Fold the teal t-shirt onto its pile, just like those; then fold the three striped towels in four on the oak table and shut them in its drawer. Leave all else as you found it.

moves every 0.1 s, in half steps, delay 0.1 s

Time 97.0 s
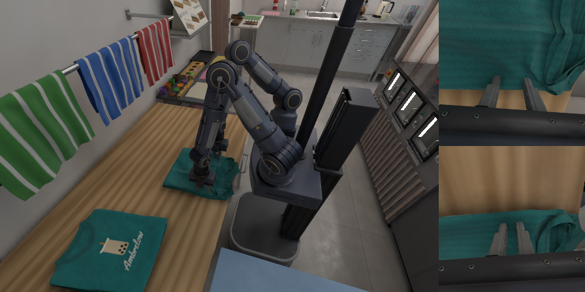C543 R498702440500600500596500472014e521575472 L483702387501600500596499472036e504570405

R504516501 L504516499
hold
R502504500 L502504500
hold
hold
hold
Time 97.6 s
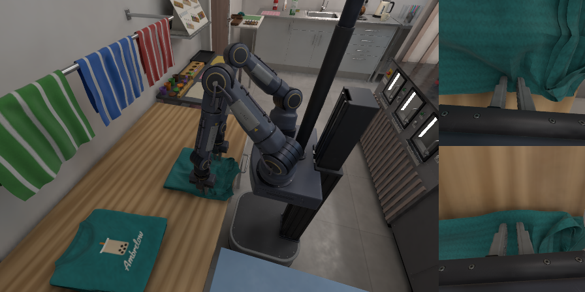C543 R498705440500600500596500472014e519577470 L483705387500600500596500472014e501572403

hold
R514502498500500500540 L514502496500500500540
R525502494500500500540 L525502492500500500540
R533502491500500500540 L533502491500500500540
R533502491500500500540 L533502491500500500540
R533502491500500500540 L533502491500500500540
R531502491500500500540 L531502489500500500540
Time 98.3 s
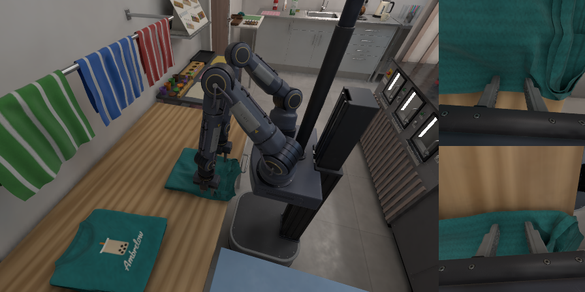C543 R503705439500600500596500472040e521575467 L487705386500600500596500472038e501570398

R531502491500500498540 L531504489500500498540
R529502492500500498534 L531502491500500498540
R519502495 L523502494500500500540
R510502499 L514502496500500500540
L506502499500500498540
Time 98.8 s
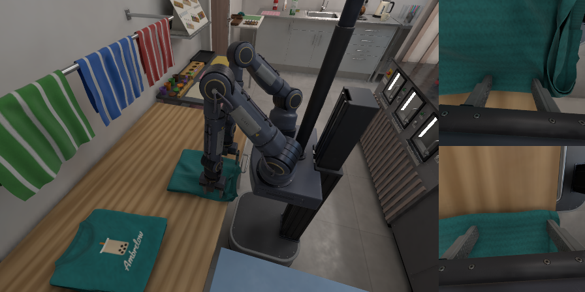C543 R510705437500600500596500472109e523573463 L494705384500600500596500472069e500568389

L504502499500500498526
hold
L502504500
hold
hold
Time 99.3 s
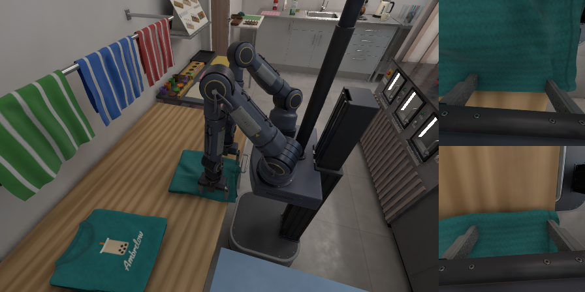C543 R510705437500600499596500472109e523573463 L494705384500600500596500472109e500568390

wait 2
R506502501500502500500 L500504502500502500500
R510502500500506500500 L501504506500504500500
R514502502500508500500 L501502508498508500500
R517502504500508500500 L500502510500508500500
R519502505502510500500 L500504512500510500500
R519502503502510498500 L500504510500510500500
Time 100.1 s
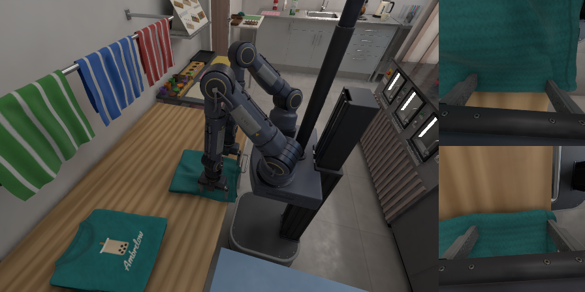C543 R512705437499600499595500468110e524573461 L494705385500600500595499468109e500568392

R517502504500508498500 L500502510500508502500
R513500504500506500500 L500502510500506502500
R509500503500504500500 L499502506500504500500
hold
hold
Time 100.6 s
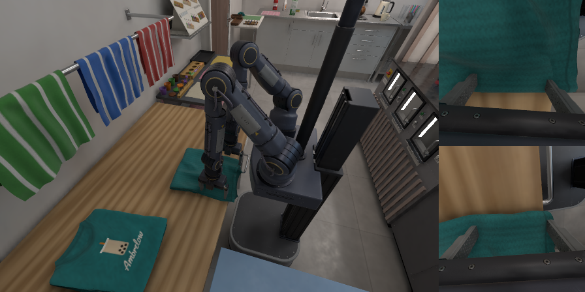C543 R515705437499600500593501463110e526571458 L494705386500600499593500462109e501569394

hold
R506502501500504498500 L501504504502502502500
R510502502 L501504506502504502500
R512500502500506500500 L499502508500506500500
R514500502500508500500 L500502510500508500500
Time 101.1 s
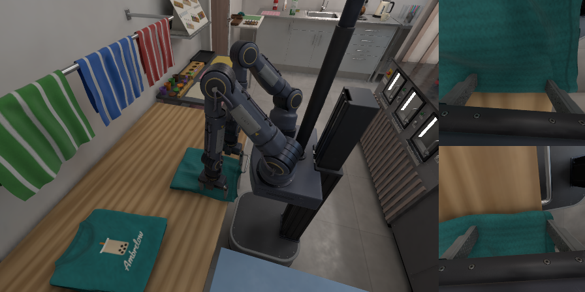C543 R515705438500600500592500461110e526572458 L494705387500600500592500462109e500569393

R515502504500508498500 L500504510500508500500
R512502502500506498500 L499504508500506500500
hold
hold
hold
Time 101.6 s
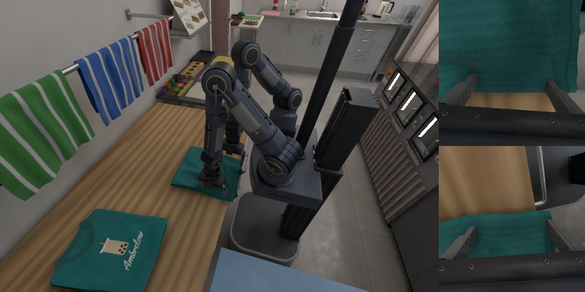C543 R518705438499600500590500457110e527571456 L494705388501600499590499457109e501569396

hold
R502486500500498500490 L502488502502500502490
R502470500500496500490 L504472499502496502490
R502454498500494498490 L508456497500494500490e551470533
R500446498500492498500 L507446495500492500500e565466545
R498440498500492500500 L507440493500492500471e573466540
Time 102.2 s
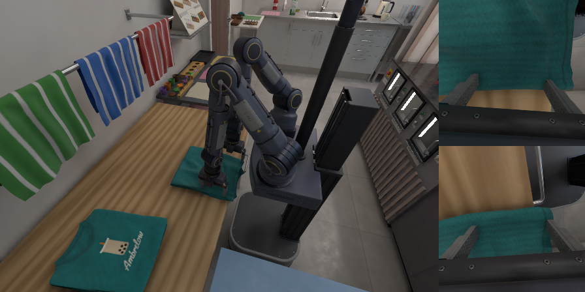C543 R518700438500600500591500459110e530567461 L494700388500600500591500459099e507565398

R500436498500490500470 L509436491500490500500e577466531
R499438496500490500500 L509438491498490500500e574470523
R499442496500492500500 L509442493498492500500e569474518
R500452498500494500500 L507452493500494500500e557482514
R500462498500494500500 L505460493500494500500e544488510
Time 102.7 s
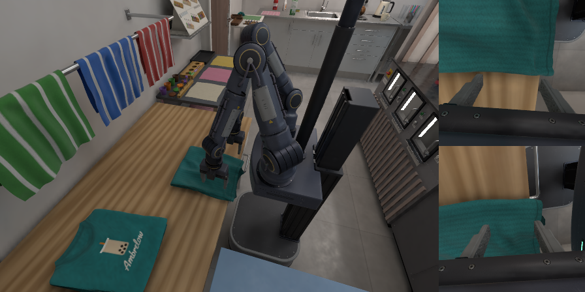C543 R517685437500600500594500466070e538559473 L496685386500600500594500466084e525556406

R500478498 L503478495e525494506
Le509498503
hold
hold
hold
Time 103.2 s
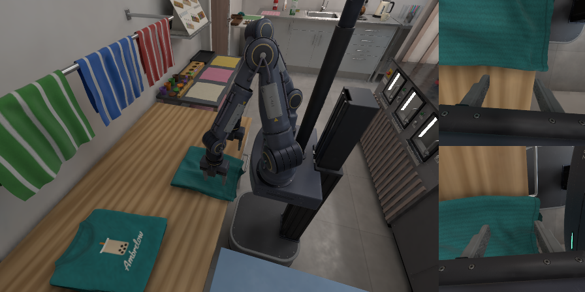C543 R517679437500600500595500469070e541558476 L496680385500600500595500469070e532555407

hold
hold
R502502502
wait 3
E494501
E477503
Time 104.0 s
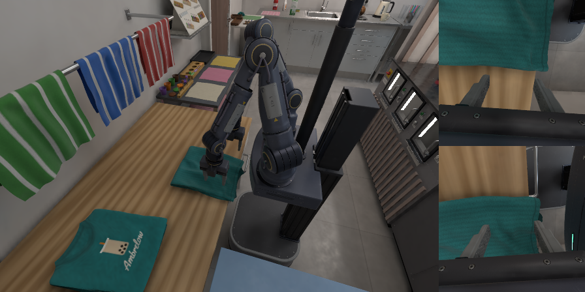C543 R517680437500600500595500469070e541558476 L496680385500600500595500469070e532555407

E449506
E418510
L502498502 E388514
E363517
E342519
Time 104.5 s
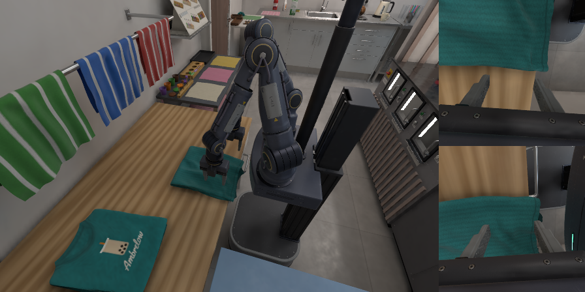C543 R517680437500600500595500469070e541558476 L496680385500600500595500469070e532555407

E331520
E329520
E334520
E348519
E370516
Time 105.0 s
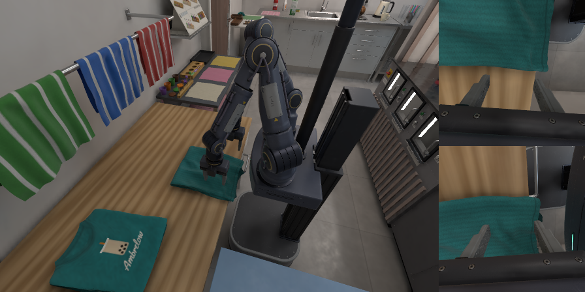C543 R517680437500600500595500469070e541558476 L496680385500600500595500469070e532555407

E397512
E429508
hold
hold
hold
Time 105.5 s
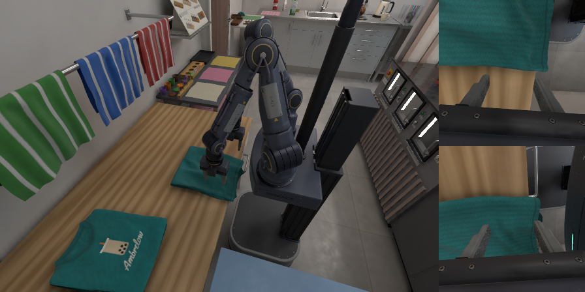C543 R517680437500600500595500469070e541558476 L496680385500600500595500469070e532555407

hold
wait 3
E505500
E522497
E548493
E580487
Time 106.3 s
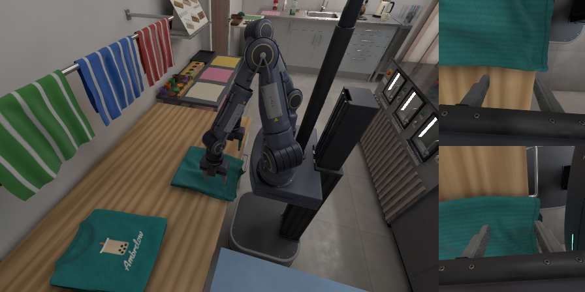C543 R517680437500600500595500469070e541558476 L496680385500600500595500469070e532555407

E611482
E637478
E655476
E667474
E669474
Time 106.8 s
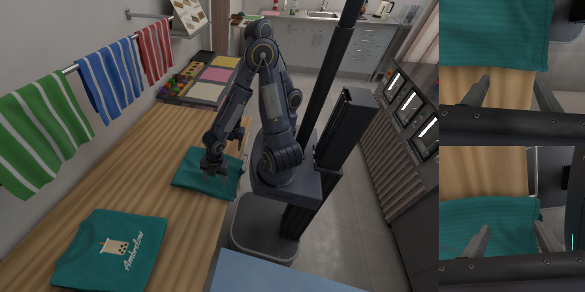C543 R517680437500600500595500469070e541558476 L496680385500600500595500469070e532555407

E663475
E646477
E624481
E594485
E560491
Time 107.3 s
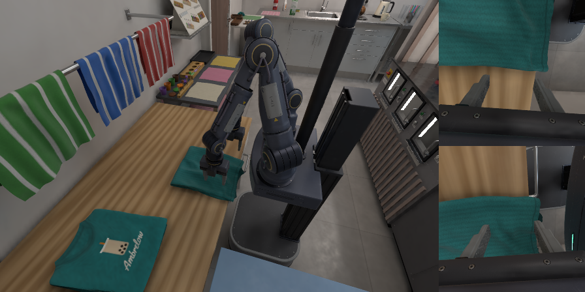C543 R517680437500600500595500469070e541558476 L496680385500600500595500469070e532555407

hold
hold
hold
hold
hold
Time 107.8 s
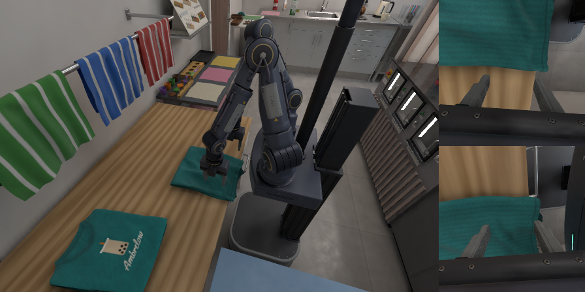C543 R517680437500600500595500469070e541558476 L496680385500600500595500469070e532555407

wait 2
B497501500
B489504500
B478508500
B467513501
B458516501
B450519501
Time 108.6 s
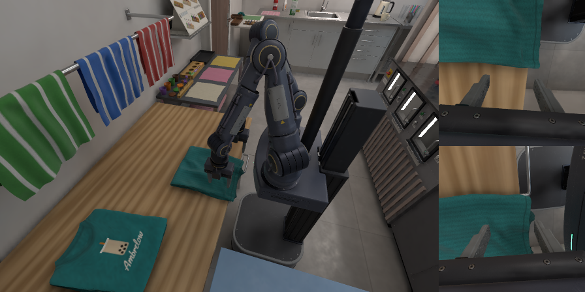C543 R523680432500600500595500469070e548558471 L503680380500600500595500469070e539555402

B444521501
B439524501
B435525501
B433525501
B434525501
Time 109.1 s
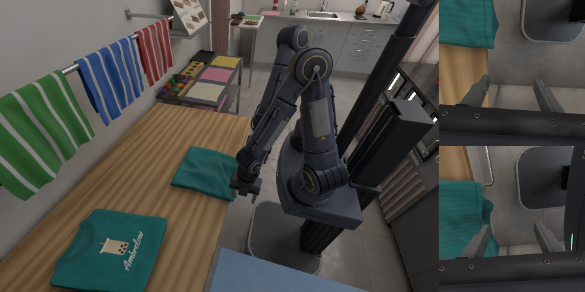C543 R548680413500600500595500469070e572558452 L528680361500600500595500469070e563555383

B436524501
B439523501
B446520501
B452518500
B461515500
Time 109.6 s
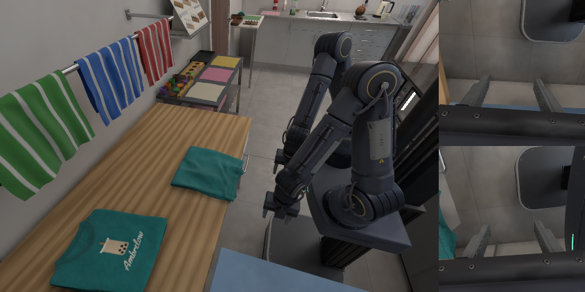C543 R575680392500600500595500469070e599558432 L555680340500600500595500469070e590555362

B471511500
B481507501
hold
hold
hold
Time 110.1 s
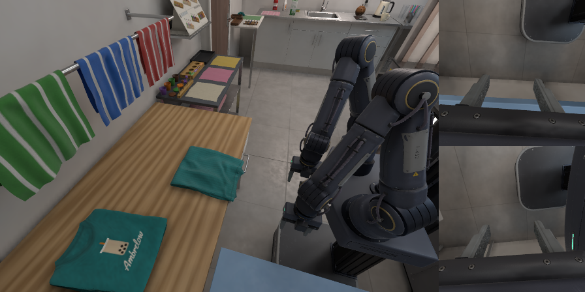C543 R587680383500600500595500470070e610558423 L567680331500600500595500469070e602555354

hold
hold
R497498513499500506500 L497498505501500506500
R487500527498498511500 L488498511504500509500
R482500539499498515500 L481500516505500513500
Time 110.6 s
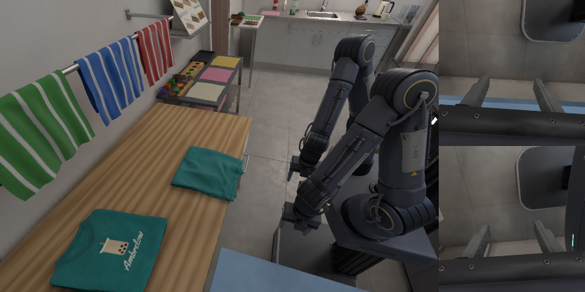C543 R586680384500600500595500470070e611557424 L566680332500600500595500469070e602554354

R479500543500496518500 L478502519505500515500
R476502550498496521500 L476502523506500519500
R474504553499496523500 L475502526507498521500
R471504557499496525500 L471504529509498523500
R467504558500496527500 L471508529509500523500
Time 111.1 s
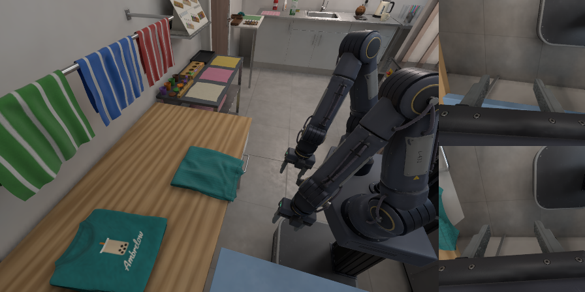C543 R579681396483599497595515472070e615555426 L560680337484599505594516470070e601552347

R473504547499498523500 L474508524507500521500
R481506537498498519500 L480506521506500517500
R484506532499496516500 L482504520505498515500
R479506535500496518500e490526367 L478504523506500519500e451522425
R469508546499496525500 L470506531507500525500e440532441
